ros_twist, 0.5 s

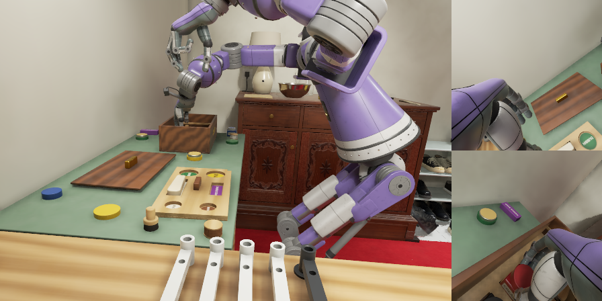R 570 -129 822, 2 0 -100, 38 -92 0, 35, tips 14 21 124, 24 71 126, 7 71 125, -10 43 56. L 441 297 1072, 0 0 -100, -100 2 0, 45, tips 15 -9 125, 21 -71 127, 4 -67 126, -10 -40 66. Base. Camera 285 1036 1072, 8 -96 -27, -100 -9 4

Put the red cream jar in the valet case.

right_twist: {linear: {x: 0.000, y: 0.000, z: -0.024}, angular: {x: 0.00, y: 0.00, z: -0.07}}
right_gripper: {position: 0.020}
right_thumb: {thumb_x: 0.000, thumb_y: 0.000, thumb_z: 0.000}
right_index: {index_x: 0.000, index_y: 0.000, index_z: 0.000}
right_middle: {middle_x: 0.000, middle_y: 0.000, middle_z: 0.000}
right_ring: {ring_x: 0.000, ring_y: 0.000, ring_z: 0.000}
left_twist: {linear: {x: 0.000, y: 0.000, z: 0.000}, angular: {x: 0.00, y: 0.00, z: 0.00}}
left_gripper: {position: 0.045}
left_thumb: {thumb_x: 0.000, thumb_y: 0.000, thumb_z: 0.000}
left_index: {index_x: 0.000, index_y: 0.000, index_z: 0.000}
left_middle: {middle_x: 0.000, middle_y: 0.000, middle_z: 0.000}
left_ring: {ring_x: 0.000, ring_y: 0.000, ring_z: 0.000}
cmd_vel: {linear: {x: 0.000, y: 0.000}, angular: {z: 0.000}}
